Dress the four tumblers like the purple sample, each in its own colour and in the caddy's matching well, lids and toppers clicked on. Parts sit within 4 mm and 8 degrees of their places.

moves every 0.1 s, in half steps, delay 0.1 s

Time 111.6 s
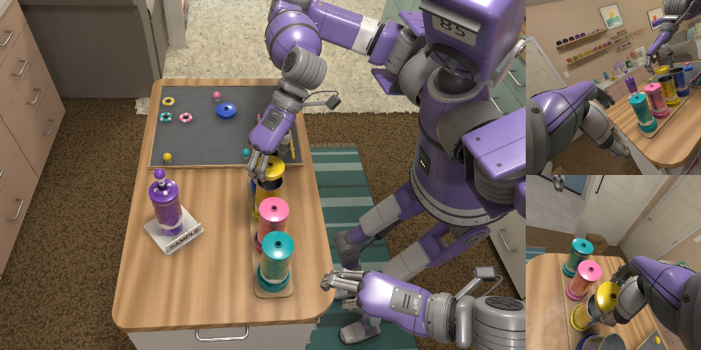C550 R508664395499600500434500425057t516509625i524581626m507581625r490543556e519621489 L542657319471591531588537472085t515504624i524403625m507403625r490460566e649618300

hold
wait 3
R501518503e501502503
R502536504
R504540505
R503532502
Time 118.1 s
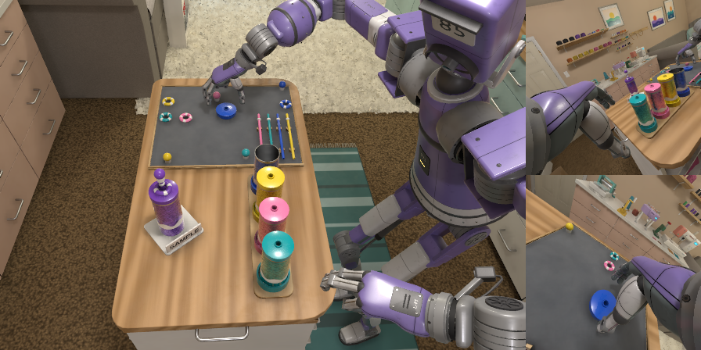C550 R478697490500600500400500498086t515496624i524597626m506597625r490540566e563635535 L542657318471591531588538472085t515504624i524403625m507403625r490460566e649619300

hold
hold
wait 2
R502522501t500506500i500496500m500495500
R502544504
R502552504t500506500i500496500m500495500
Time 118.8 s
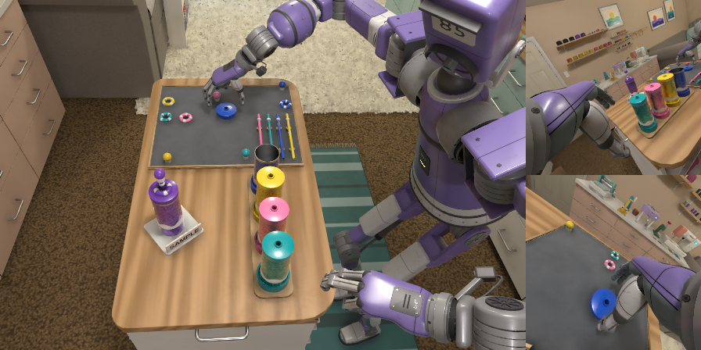C550 R478701491500600500400500498077t516501624i524593626m506593625r490540566e562636534 L542657318471591531588538472085t515504624i524403625m507403625r490460566e649619300

R499540502t499505500i500496500m500495500
R500526500t499506500i500496500m500495500
Rt500505500i500496500m500495500
Rt500505500i500496500m500495500
Rt500505500i500495500m500495500
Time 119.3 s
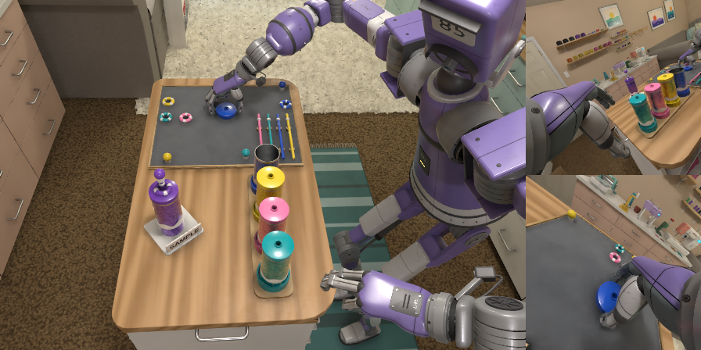C550 R478707491500600500400500498063t515508624i524587626m506586625r490540566e561637534 L542657318471591531588538472085t515504624i524403625m507403625r490460566e649619300

Ri500495500m500495500
Rt500499500i500495500m500501500
Ri500495500m500501500
Rt500509500i500498500m500496500r500500499
Rt501519499i499495500m500491499r500500497
Rt502525497i499492499m500489498
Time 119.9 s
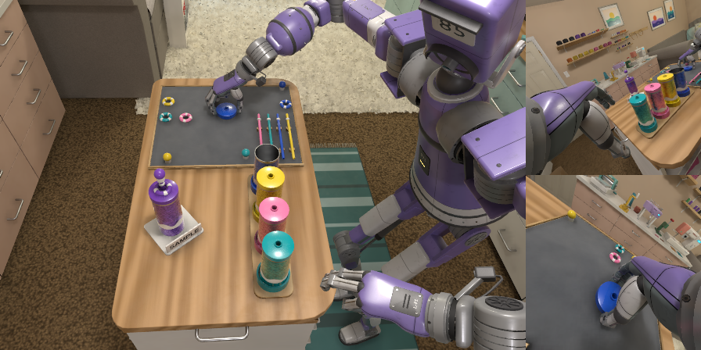C550 R478707491500600500400500498059t515510624i524583626m506584625r490540565e561637534 L542657318471591531588538472085t515504624i524403625m507403625r490460566e649619300

Ri499490499r500500497
Ri499488499m500488498r500500497
Rt501522497
Rr500500497
hold
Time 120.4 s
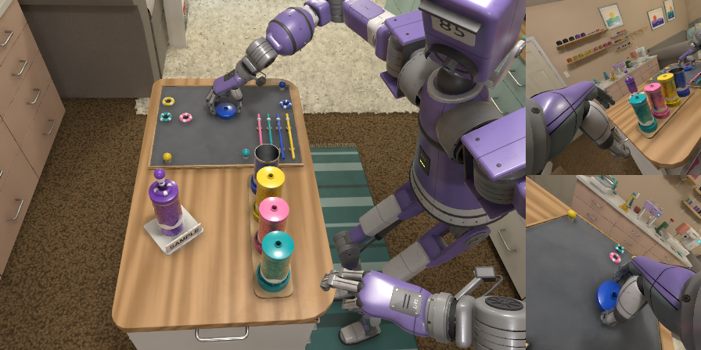C550 R478707491500600500400500498057t515511625i524583625m506584625r490540559e561637534 L542657318471591531588538472085t515504624i524403625m507403625r490460566e649619300

Rr500501497
hold
hold
Rr500501499
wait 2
Rr500501499
R500498500
R500484500
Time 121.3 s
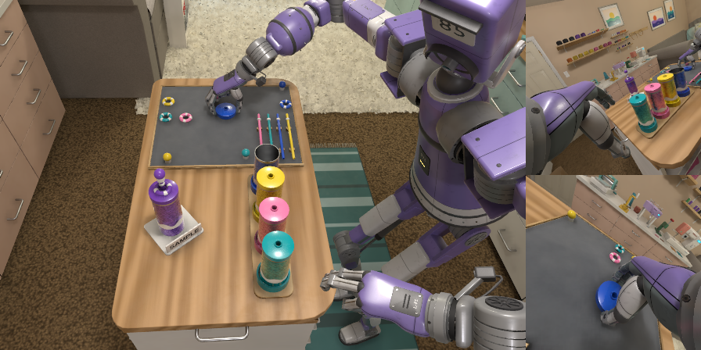C550 R478707491500600500400500498057t515511625i524583625m506584625r490543556e561637534 L542657318471591531588538472085t515504624i524403625m507403625r490460566e649619300

R501468496
R506448477500492500500
R511436452500482500500
R516430429500476500500
R521436418501472498500e480488494
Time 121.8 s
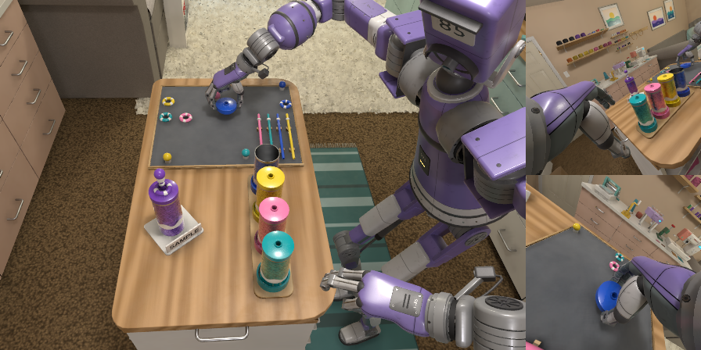C550 R479695484500600500401500489057t515511625i524583625m506584625r490543556e561635534 L542657319471591531588538472085t515504624i524403625m507403625r490460566e649619300

R525440413500468500500e475484490
R526442411500468500500
R529444411500466500500
R530446412500466500500
R532448410498466499500
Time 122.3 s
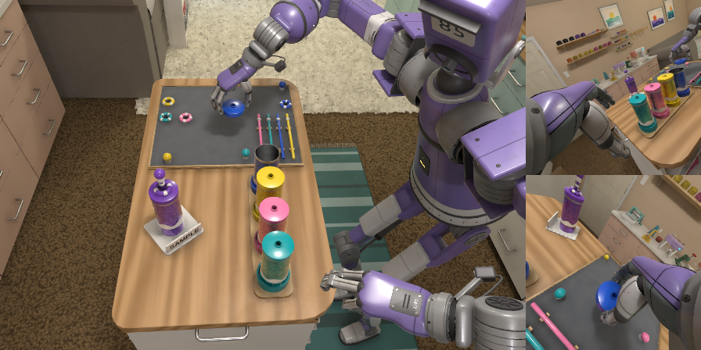C550 R487678459500600500409500459057t515511625i524583625m506584625r490543556e554632530 L542657318471591531588537472085t515504624i524403625m507403625r490460566e649619300

R534450407498466499500
R538456408500464500500
R540460409500464500500
R542466410500464500500e452478460
R540472411498464499500e454474457
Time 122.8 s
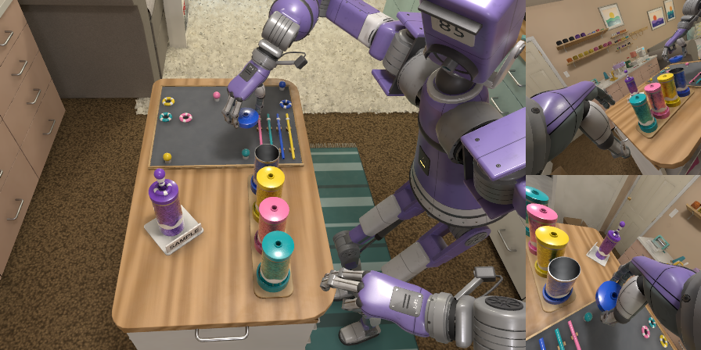C550 R496667437499600500425500434057t515511625i524583625m506583625r490543556e541627521 L542657318471591530588537472085t515504624i524403625m507403625r490460566e649619300

R543480415498466499500
R538490429498470499500
R530498445500476500500
R519498465500484500500
R510500482
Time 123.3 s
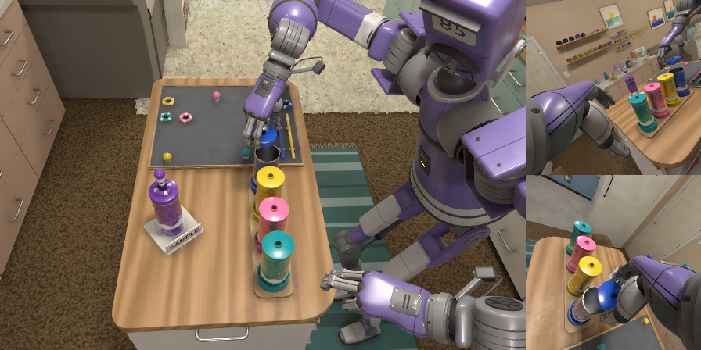C550 R506664418499600501445500416057t515511625i524583625m506583625r490543556e532624512 L542657318471591531588537472085t515504624i524403625m507403625r490460566e649618300

R503500495498498499500
hold
hold
hold
hold
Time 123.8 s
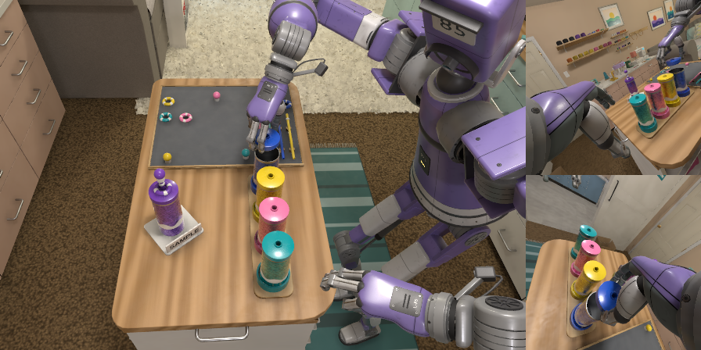C550 R507664417500600500447500415057t515511625i524583625m506583625r490543556e532624512 L542657318471591531588538472085t515504624i524403625m507403625r490460566e649618300

hold
R504518501
R506536502
R506542502
R503534502
R503530502
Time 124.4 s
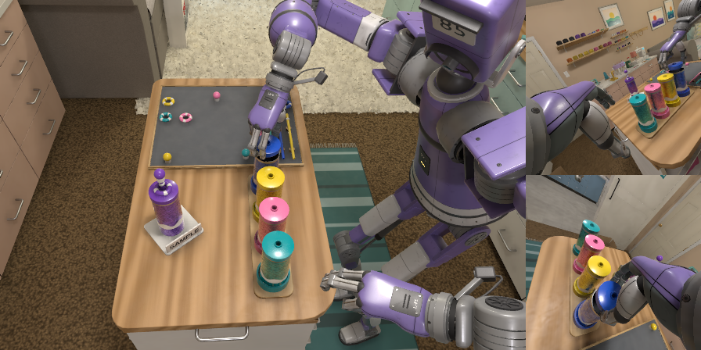C550 R508671417500600500447500415057t515511625i524583625m506583625r490543556e532628512 L542657318471591531588538472085t515504624i524403625m507403625r490460566e649618300

R502524501
hold
R500504500
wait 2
Rt502527495i498486498m500486497
Rt503540489i498479497m500479495
R500502500t503543488i498478496m500478494
R500504500t504544487i498477496m499477494
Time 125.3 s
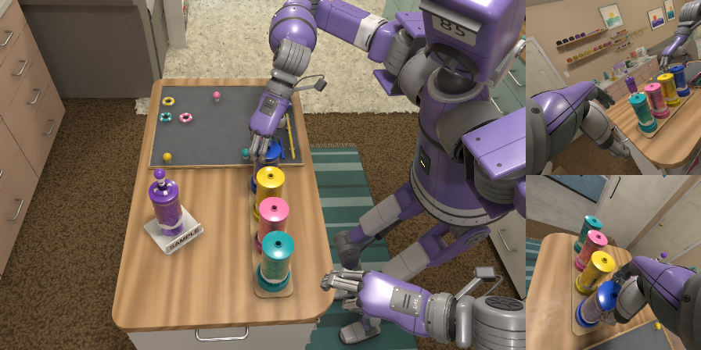C550 R508674418500600500447500415056t515512624i524583625m506583625r490543556e533629513 L542657318471591531588537472085t515504624i524403625m507403625r490460566e649618300

R500510500
R500518500
R500524500e501502503
R500526500
R499528502
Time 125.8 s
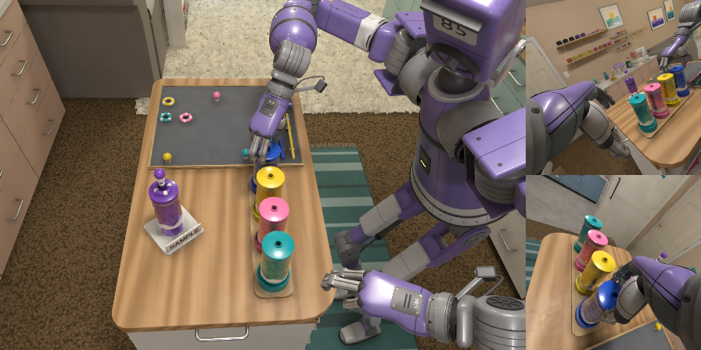C550 R508675417499600499447499415056t515512624i524582625m505583625r490543556e532629513 L542657319471591531588538472085t515504624i524403625m507403625r490460566e649618300

R499526502
R501516503
R501506503
R501496503
R501486503
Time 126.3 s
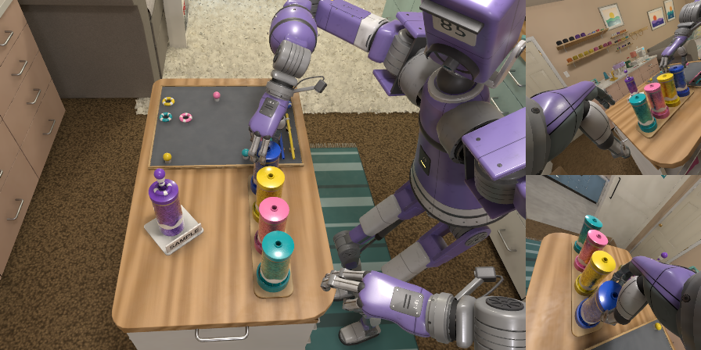C550 R508675417500600500447500415056t515511624i524582625m505582625r490543556e532629513 L542657318471591531588537472085t515504624i524403625m507403625r490460566e649619300

R500486500
R500490500
hold
hold
hold
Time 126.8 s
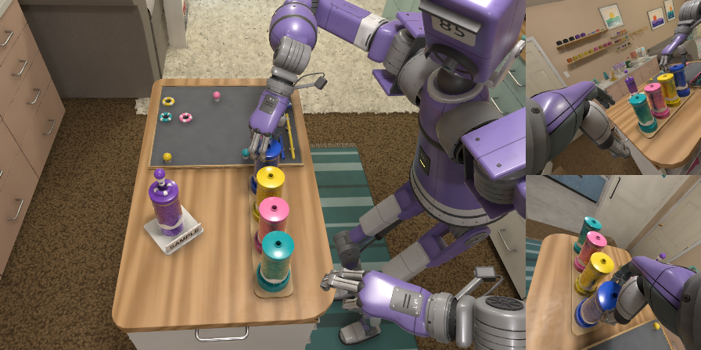C550 R508673418500600500447500416056t515511624i524582625m505582625r490543556e533628513 L542657318471591531588538472085t515504624i524403625m507403625r490460566e649619300

R500506500t502524496i499489499m500489498
R500512500t501500500i500499500m500499500
Rt500499500i500501500m500501500
Rt500499500i500502500m500501500
Rt499500500i500502500m500502500
Rt500499500i500503500m500503500
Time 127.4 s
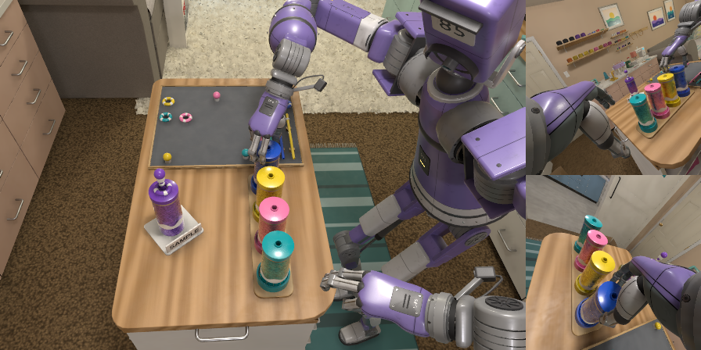C550 R508674418500600500447500415062t515508624i524585625m505585625r490543556e533629513 L542657318471591531588538472085t515504624i524403625m507403625r490460566e649619300

Rt500492499i500508500m500508500r500499504
R500496500t500489499i500512500m500513500r500497506
R500472500t500490500i500511500m501512500r500497507
R501444498i500505500m501506500r500499505
R501430498t500499501m501500500r500500504
R500436500i500499500
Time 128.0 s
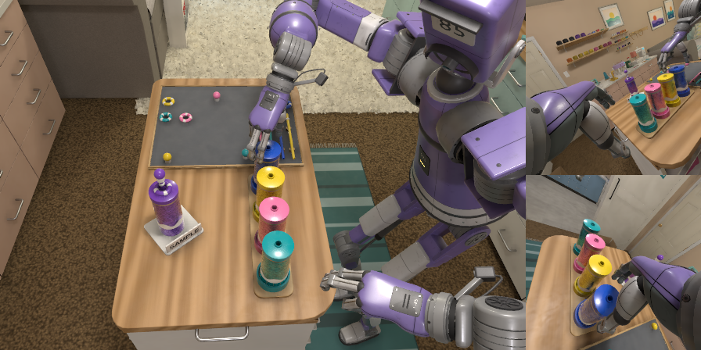C550 R508667418500600500446500416088t515496624i524598625m506598625r490540564e533625512 L542657319471591531588538472085t515504624i524403625m507403625r490460566e649619300

R500460500
Rr500500501
hold
hold
R500500500i499500500m500499500
Rt500498500i497503500m499486498
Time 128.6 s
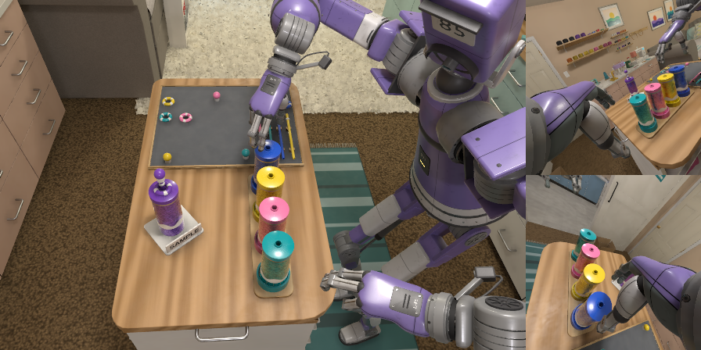C550 R508660418500600500447500416086t515496625i524597625m507597625r490540566e532623512 L542657318471591531588538472085t515504624i524403625m507403625r490460566e649619300

Rt500495499i494506499m498460482
Rt500493499i493507499m499454464
Rt501494499i495505499m501466454
hold
hold
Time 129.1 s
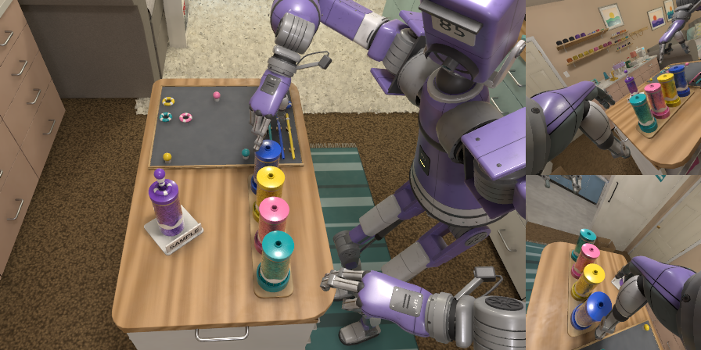C550 R508660418500600500447500416071t515489623i516605624m506544578r490540566e532623512 L542657318471591531588538472085t515504624i524403625m507403625r490460566e649619300

Rt500499500
Rm500500499
hold
R489500512500502500500t499505501i499495501
R469498532500504500500t499511501i499489501e517500518
R449500555500508500500t500514501i500488501e526506530
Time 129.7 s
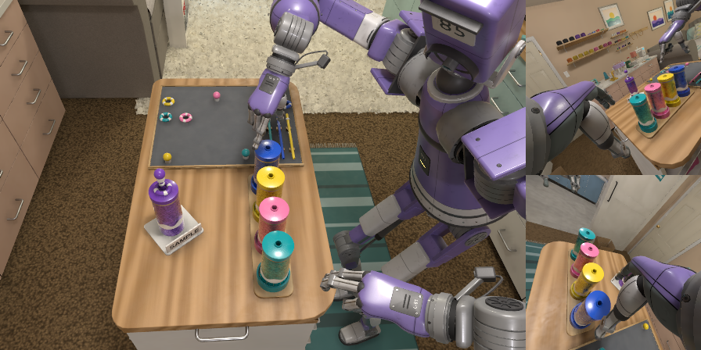C550 R505660420500600500445500416063t515493624i515598626m506543574r490540566e534623514 L542657318471591531588538472085t515504624i524403625m507403625r490460566e649619300

R435506572500512500500i500492498e531510533
R427516579500512500500i500491490
R426524581500512500500i501489483
R430538578502512501500t500501497i501490485
R432546575502512501500t500506492i500497493
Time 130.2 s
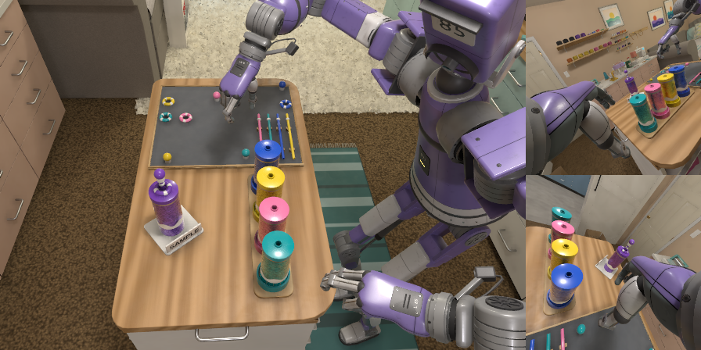C550 R485666442500600500436500423041t515505624i516578609m506543574r490540566e541628522 L542657318471591531588538472085t515504624i524403625m507403625r490460566e649619300

R435552572500512500500t501512483i500499498
R436558570500512500500i500501500
R439562570502512501500t500509499i501493498m500500499r500500499
R440564568502510501500t499495505i500499499m500501500r500501500e500512500
R440562568501510503500t499499498m500501500r500501500
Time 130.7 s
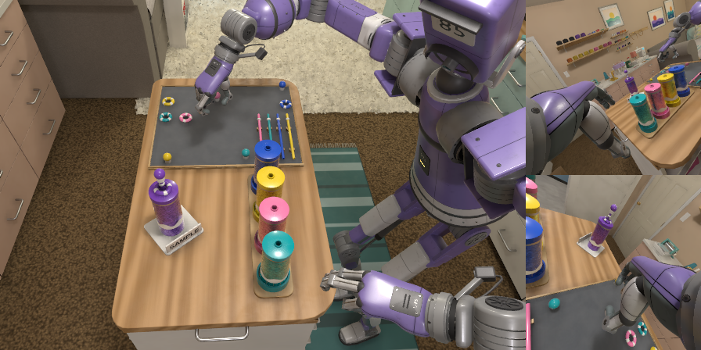C550 R469682461501600500429501430030t516515614i516575607m506544574r490541566e543633523 L542657318471591531588538472085t515504624i524403625m507403625r490460566e649619300

R439564570499512502500t500500493m500500501r500500501
R440564568500512500500m500499500
R439562570502510501500
R440560568502510501500
R443556563501510503500
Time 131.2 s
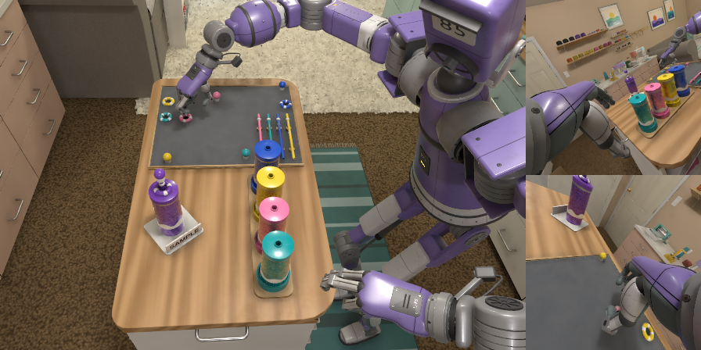C550 R453698479501600500422500437029t516517607i516577607m506543574r490540567e540638520 L542657319471591531588537472085t515504624i524403625m507403625r490460566e649618300

R456544550501508503500
R467532538500506500500
R480518523500504500500
hold
hold
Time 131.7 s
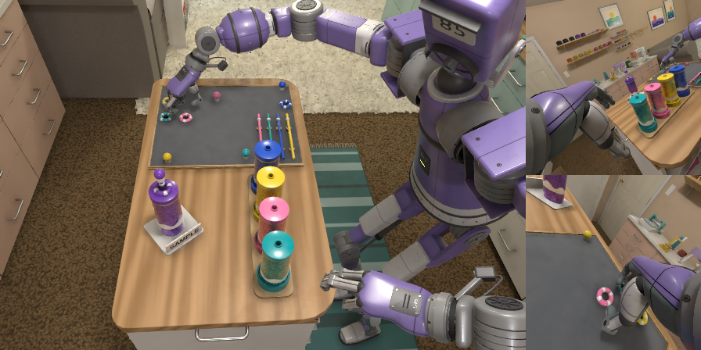C550 R447704486500600500420500440029t516517607i516577607m506543574r490540567e536643515 L542657318471591531588537472085t515504624i524403625m507403625r490460566e649618300

hold
R500500500
hold
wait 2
R499518490e493500496
R498536484
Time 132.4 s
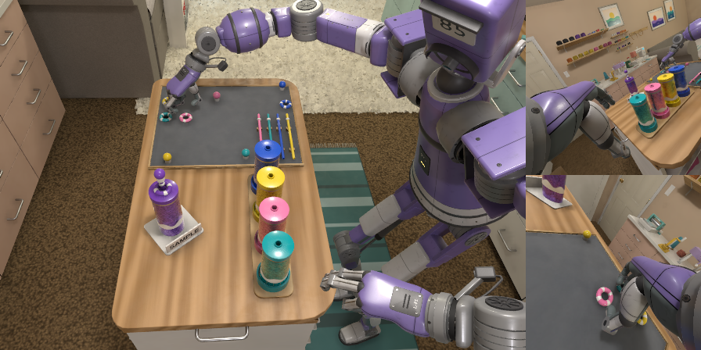C550 R447705485500600500420500440029t516517607i516577607m506543574r490540567e535643515 L542657319471591531588538472085t515504624i524403625m507403625r490460566e649619300

R499540487
R501534496
R500522500
hold
hold
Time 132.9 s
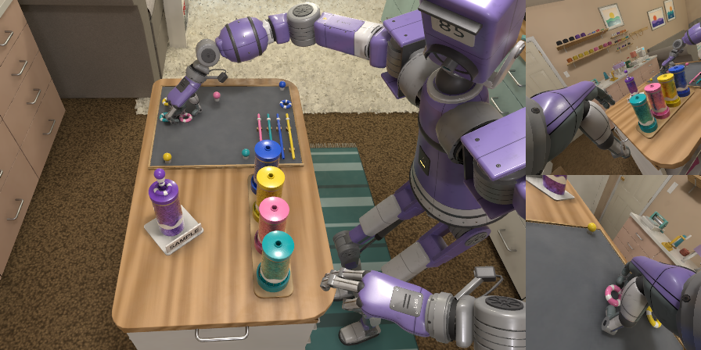C550 R447712483500600500420500440029t516517607i516577607m506543574r490540567e534645513 L542657318471591531588538472085t515504624i524403625m507403625r490460566e649619300

hold
Rt501506499i501495500
hold
Rt501505500
Ri500496500
Rt500498500i500499500r500500499
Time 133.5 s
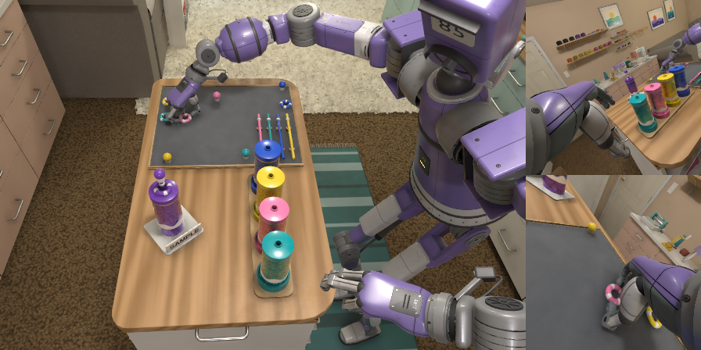C550 R446712483500600500420500440021t517522606i517573607m506543574r490540567e534645513 L542657318471591531588538472085t515504624i524403625m507403625r490460566e649619300

Rt499500500i500498500m500500497r500500497
R502494501t499501499
R502480501t500503499i500497500m500500497r500500497
R507462486i500497499m500500497r500500497
R521446459i501496499m500500497r500500497
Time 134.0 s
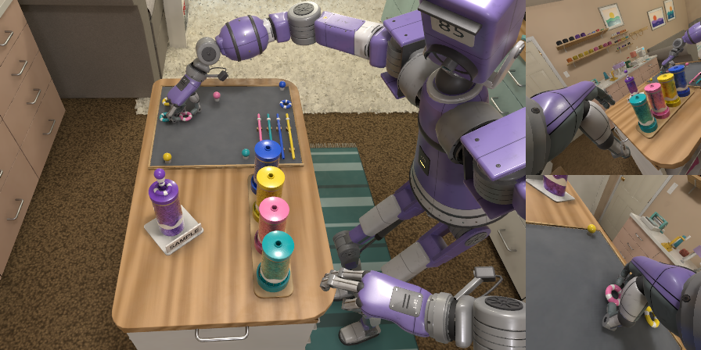C550 R447708482500600500420500440021t516522606i517571607m506543570r490540562e535644515 L542657319471591531588537472085t515504624i524403625m507403625r490460566e649619300

R538440434500498500500t500503500m500500497r500501497
R546442418
R549446413500498500500m500501498e508468510
R550448411
R553446408498498499500
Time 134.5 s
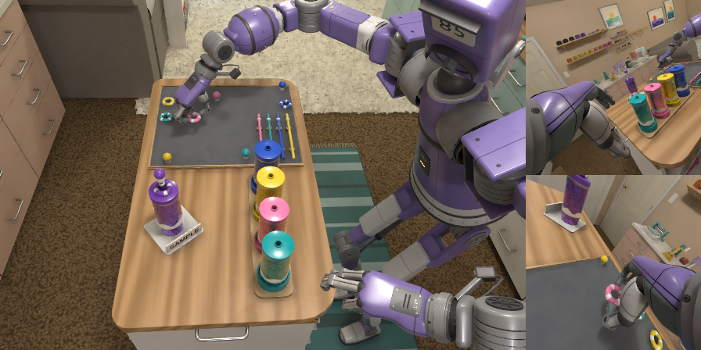C550 R459693462499600500421500439021t516522607i517571607m506544567r490541559e538636519 L542657319471591531588538472085t515504624i524403625m507403625r490460566e649618300

R553452408499496497500
R551450407
R551452407e478478478
R551452407500498500500e475474473
R552454405500496500500e470474465
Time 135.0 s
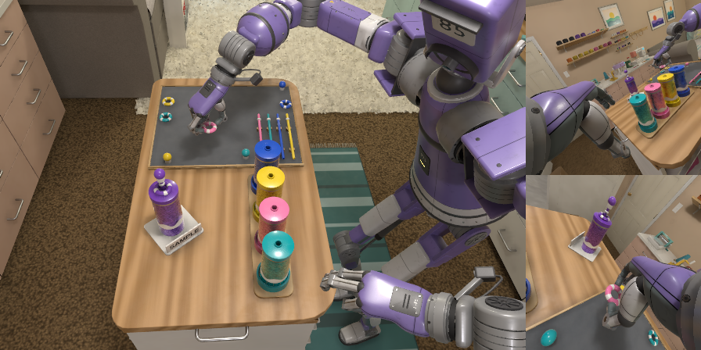C550 R472680438500600501422500437021t516522607i517571607m506544566r490541559e534630515 L542657318471591531588537472085t515504624i524403625m507403625r490460566e649619300

R553458403
R553460403498498499500
R555468404498498499500
R555468400498496499500e461476435
R554474402e463472429
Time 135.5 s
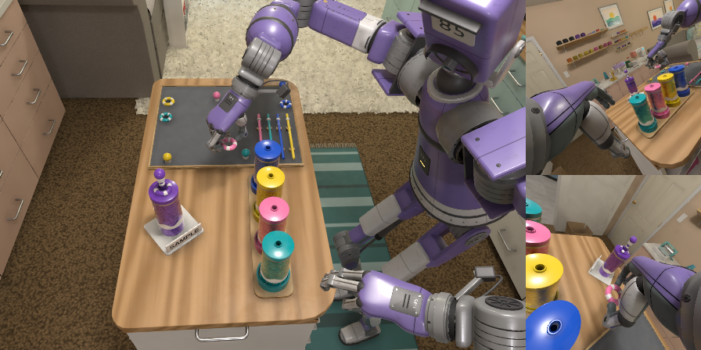C550 R487671412500600500424500435021t516522607i517571607m506544566r490541559e525625501 L542657319471591530588537472085t515504624i524403625m507403625r490460566e649619300

R556478403500498500500e464478420
R557484401500496500500e468480416
R555492400e471482411
R553496403e477482405
R553504408500498500500
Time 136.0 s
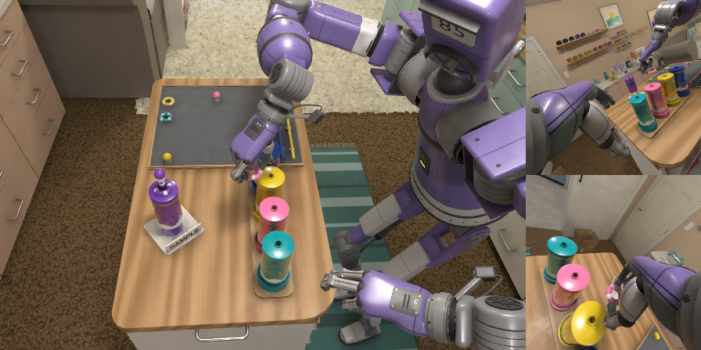C550 R502667386500600500425501434021t516522607i517571607m506544566r490541559e517619478 L542657319471591531589537472085t515504624i524403625m507403625r490460566e649619300

R543506425
R531508446
R517506468497498501500
hold
Rt501503499i500497500
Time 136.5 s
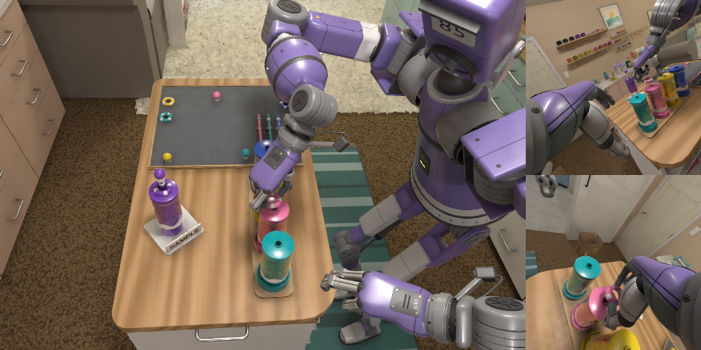C550 R509669373500600500426500433021t516522607i517571607m506544566r490541559e515619465 L542657318471591531588537472085t515504624i524403625m507403625r490460566e649619300

R500498500500500500500
hold
R500500500
hold
hold
hold
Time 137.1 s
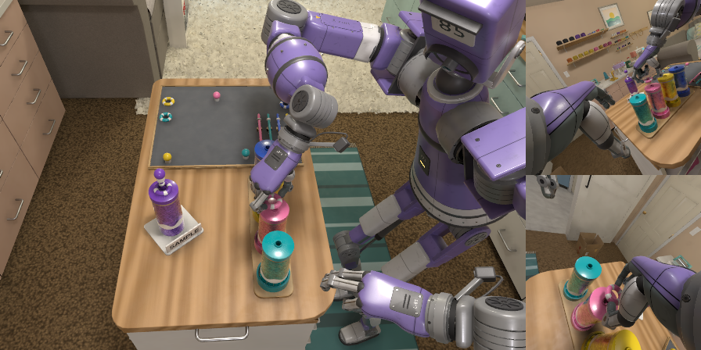C550 R509669373500600500426500433021t517522606i517571608m506544566r490541559e515619465 L542657319471591531588538472085t515504624i524403625m507403625r490460566e649619300

R506514502
R509528504
R507532504
R503526502
hold
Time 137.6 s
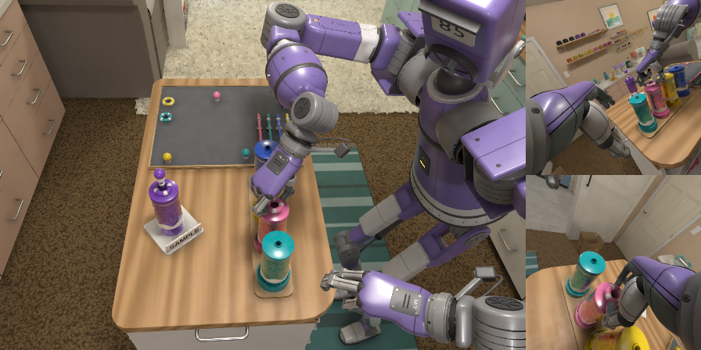C550 R510674374500600500426500433021t517522606i517571608m506544566r490541559e514623465 L542657319471591531588538472085t515504624i524403625m507403625r490460566e649619300

R500504500
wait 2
Rt500501499i500498499
Rt500501500i500499500
Rt500499500i500501500
Rt500498500i500502500
Rt500497500i500503500
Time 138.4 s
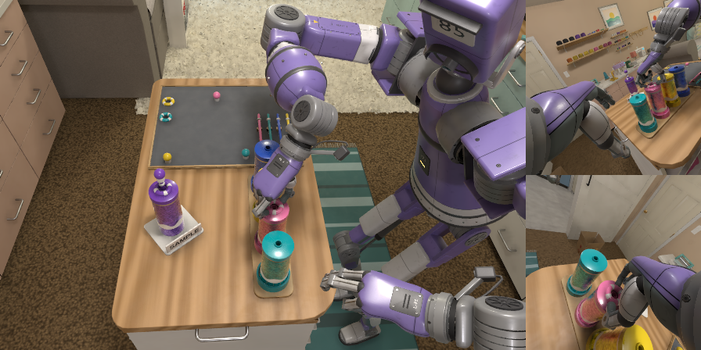C550 R510675374500600500426500433023t517521606i517573608m506544566r490541559e514623465 L542657319471591531588538472085t515504624i524403625m507403625r490460566e649619300

Rt498497500i499503500
Rt499496500i499505500m500500503r500499502
Ri499505499m500499505r500499504
Rm500500505r500499505
Ri500501500m500500504r500500504
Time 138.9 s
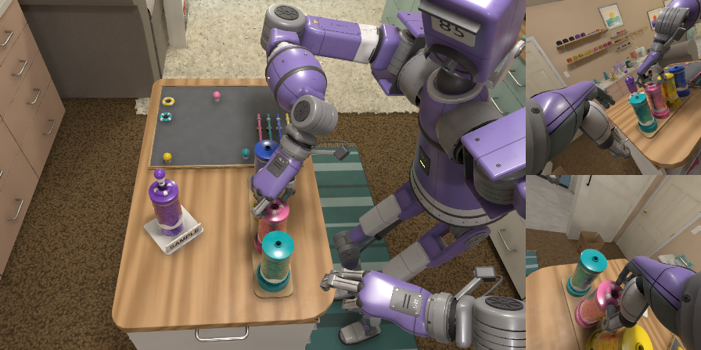C550 R510675374500600500426500433030t516517607i516578607m506544570r490540562e514623465 L542657318471591531588538472085t515504624i524403625m507403625r490460566e649619300

R500486500i500499500m500500503
R500464500e505472496
R493454517500498500500i500499500r500500501
R483462551500492500500
R473474586500488500500
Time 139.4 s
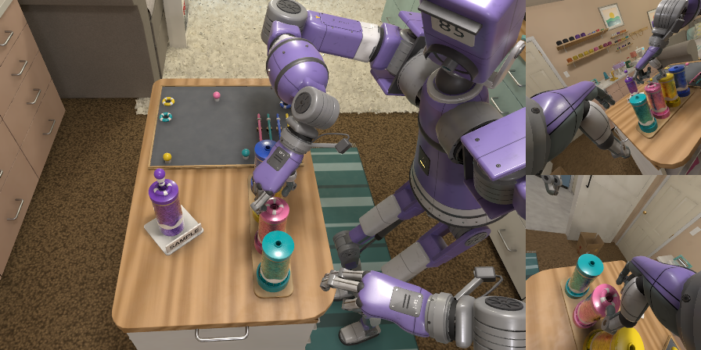C550 R510668376500600500427500432029t516516607i516578607m506544574r490540566e516619471 L542657318471591531588538472085t515504624i524403625m507403625r490460566e649619300

R468484604500486500500
R472494609501486498500e533512616
R478502611501484498500e544512614
R484508610500484500500
R487514609500486500500
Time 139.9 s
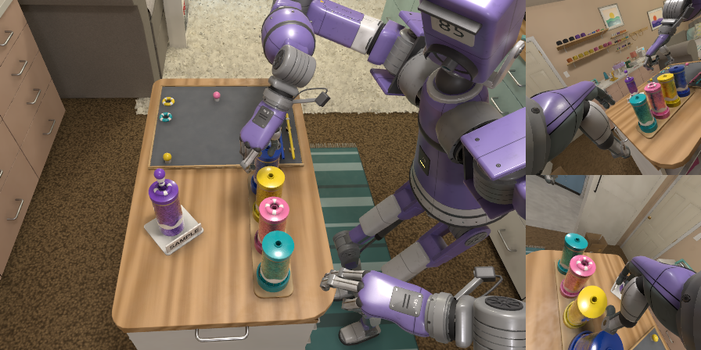C550 R503665404500600500437500423029t516516607i516578607m506544574r490540566e525622501 L542657318471591531588538472085t515504624i524403625m507403625r490460566e650618300

R493522611501486498500
R497528609501484498500
R502534608502484501500
R506538605502486501500
R511542606501486498500
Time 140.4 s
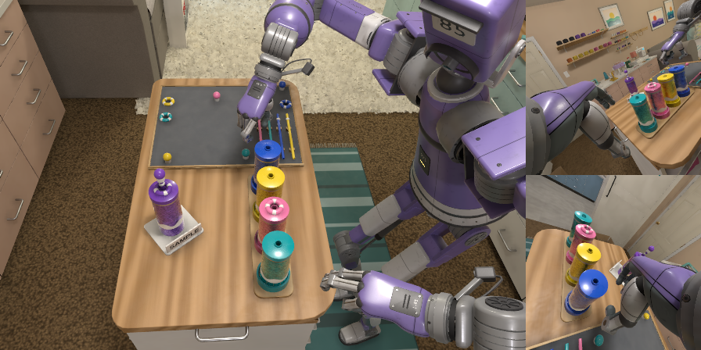C550 R502672432499600500448499415029t516516607i516578607m506544574r490540566e544630524 L542657319471591531588538472085t515504624i524403625m507403625r490460566e649618300

R513546605501486498500
R516546602500486500500
R520546603502486501500
R525544599502486501500
R528544601501486498500
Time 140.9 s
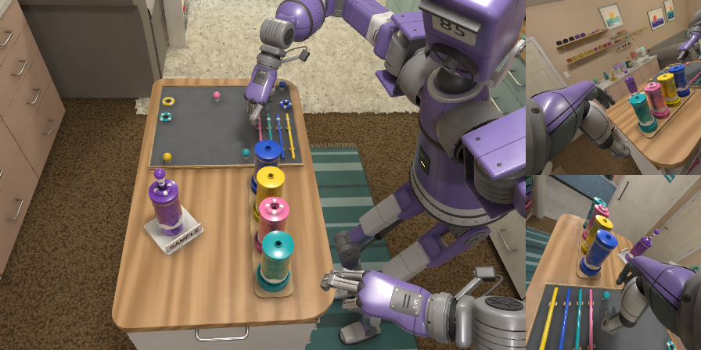C550 R506684460500600500458500409029t516516607i516578607m506544574r490540566e567633536 L542657319471591531588538472085t515504624i524403625m507403625r490460566e649618300

R533544602501486498500e575504521
R535544598500486500500e571504516
R537542595500486500500e565506510
R539540599502486501500
R543544594503486499500
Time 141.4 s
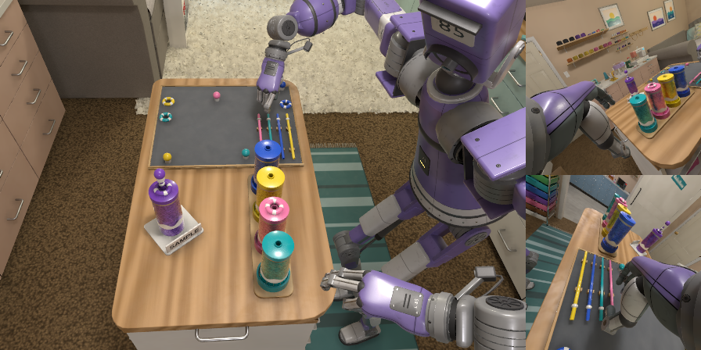C550 R516697488500600500471499404029t516516607i516578607m506544574r490540566e586634540 L542657318471591531588538472085t515504624i524403625m507403625r490460566e649619300

R542538588501488498500
R536532572500490500500
R526522551502492501500
R515512527
R507506512
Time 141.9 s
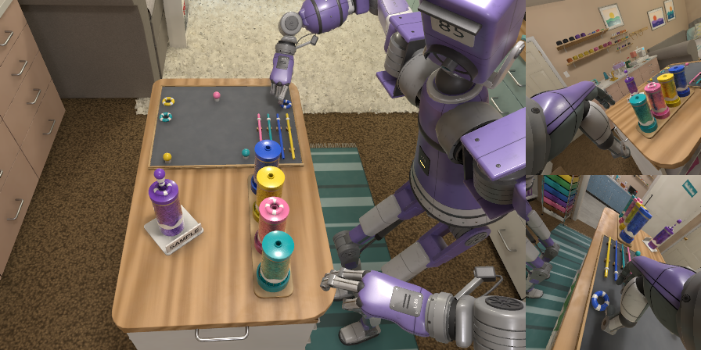C550 R524704505499600500479500402029t516516607i516578607m506544574r490540566e595633540 L542657319471591531588538472085t515504624i524403625m507403625r490460566e649619300

R501502503
hold
hold
hold
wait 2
R506518492
